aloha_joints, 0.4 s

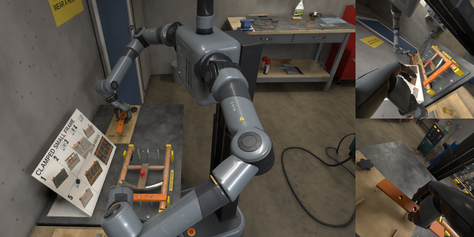R joints 41 72 -69 109 92 -76 -128, 419 -294 113, 24 2 -97, -95 22 -23, 22, tips 17 29 123, 25 68 125, 6 68 125, -14 67 121. L joints 11 81 -33 77 -40 76 51, 465 382 248, 23 -25 -94, 19 96 -21, 80, tips 17 1 124, 28 -95 125, 6 -95 125, -17 -95 121. Torso joints 814. Base. Camera 403 847 912, -21 -77 -60, -96 29 -3
[0.199, 1.420, -0.584, 1.346, -0.695, 1.329, 0.886, 0.83, 0.017, 0.001, 0.124, 0.028, -0.095, 0.125, 0.006, -0.095, 0.125, -0.017, -0.095, 0.121, 0.708, 1.258, -1.203, 1.911, 1.606, -1.325, -2.228, 0.23, 0.017, 0.029, 0.123, 0.025, 0.068, 0.125, 0.006, 0.068, 0.125, -0.014, 0.067, 0.121, 0.814, 0.000, 0.000, 0.000]

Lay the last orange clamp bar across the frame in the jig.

[0.198, 1.421, -0.583, 1.347, -0.694, 1.328, 0.885, 0.83, 0.017, 0.001, 0.123, 0.028, -0.095, 0.125, 0.006, -0.095, 0.125, -0.017, -0.095, 0.121, 0.716, 1.208, -1.268, 2.186, 1.449, -1.399, -2.157, 0.08, 0.022, 0.066, 0.105, 0.023, 0.043, 0.116, 0.006, 0.055, 0.120, -0.014, 0.060, 0.119, 0.814, 0.000, 0.000, 0.000]
